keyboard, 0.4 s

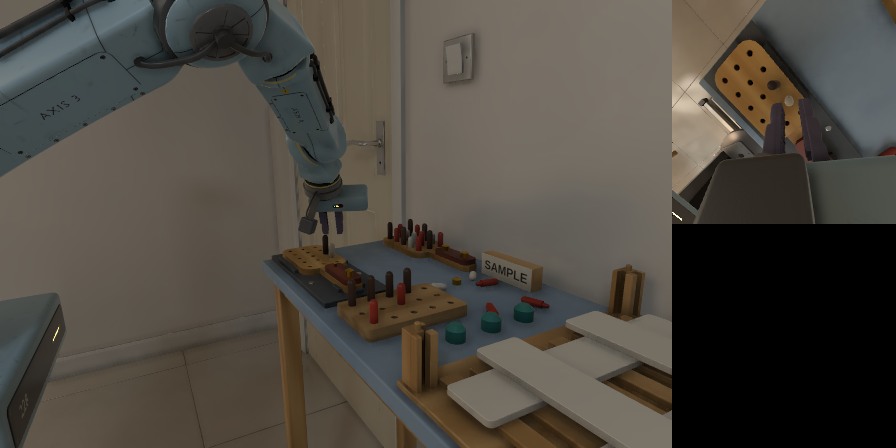R -22 193 797, 5 88 47, 100 -1 -9, 15. Base. Camera 278, -1 23 97, 100 4 0

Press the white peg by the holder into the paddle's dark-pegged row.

> d4 f1 w3 k17 j1
